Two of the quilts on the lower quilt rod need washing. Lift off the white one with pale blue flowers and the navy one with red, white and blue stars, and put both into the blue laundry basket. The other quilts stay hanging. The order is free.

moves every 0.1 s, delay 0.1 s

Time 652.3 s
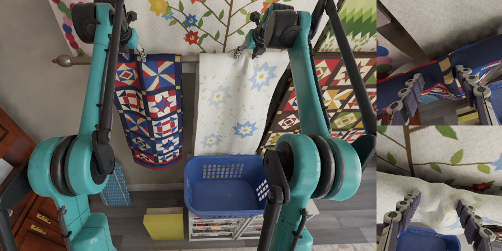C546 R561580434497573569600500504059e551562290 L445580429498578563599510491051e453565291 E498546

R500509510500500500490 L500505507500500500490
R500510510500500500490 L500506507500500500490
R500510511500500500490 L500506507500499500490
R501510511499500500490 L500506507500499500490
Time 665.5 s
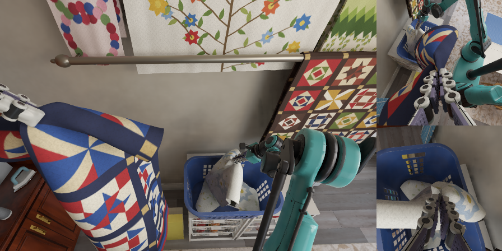C546 R562703379456586527541493591004e568579304 L446537293556582513553477419002e464551233 E498546

R500568498494498501500 L503501502501500499500
R500569498494498501500 L508501507502500500500
R500569498494498501500 L515502513503499500500
R500569498495499501500 L520502518504499500500
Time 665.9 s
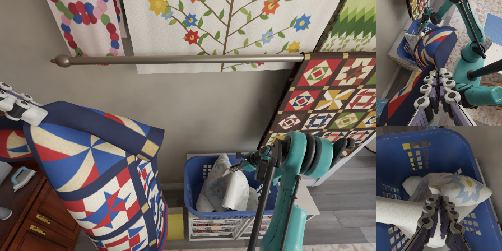C546 R562722379454586521539498592004e572592314 L447538294556582513553477419002e464551233 E498546

R500568498495499501500 L524502522505499500500
R500565497495499501500 L525502523506499500500
R500553498496498501500 L525502524506499500500
R500540498497499501540 L525502525506499500500
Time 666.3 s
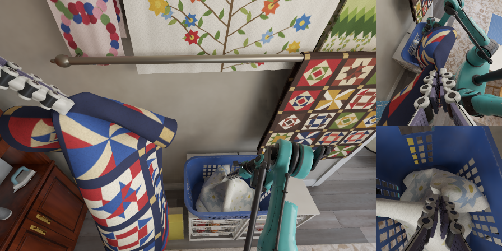C546 R562743379453587516538504592004e575611322 L454538301555582517554481418002e464552230 E498546

R499524498498499501540 L529502528507498500500
R499511498499500500540 L533502532508498500500
R499501499499500500540 L540503538509498500500
R500494499500500500540 L547503543510498500500
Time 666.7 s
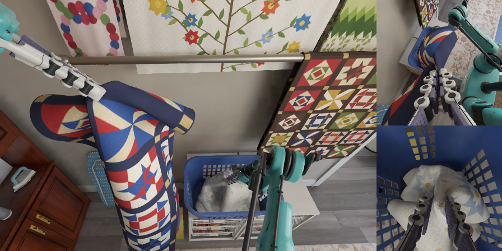C546 R562753379452586513537507593035e576621324 L463539311554581523555486418002e463552227 E498546

R500481499500500500540 L552504546510498500500
R500466499500500500540 L554504547511498500500
R499449499500500500517 L555503546510497499500
R500436498500500500510 L556503544509497499500
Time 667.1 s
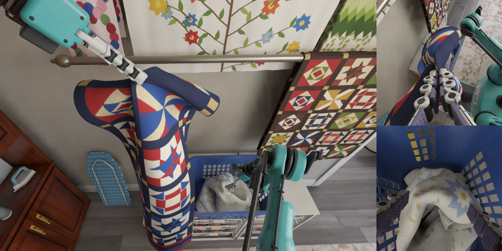C546 R562747379452587513537507593104e575612322 L480541327551579532557496418002e457552227 E498546

R504430496 L557503543508498498500
R510428493501500500503 L558503542508498498500
R521432489502501500500 L560503540508498498500
R532438485504502500500 L561504539507498498500
